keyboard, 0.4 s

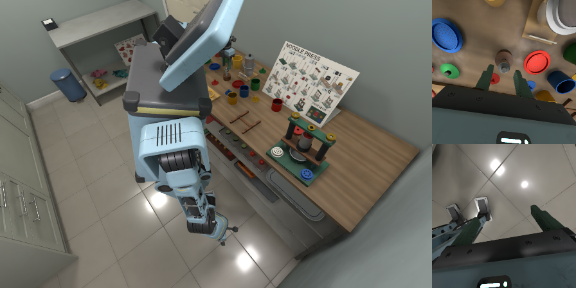R -68 1323 303, 0 100 0, 13 0 -99, 110. L 9 756 1193, -1 100 0, 62 0 -78, 44. Base. Camera 1716, -6 80 60, 100 8 0

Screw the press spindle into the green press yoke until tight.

L> f24
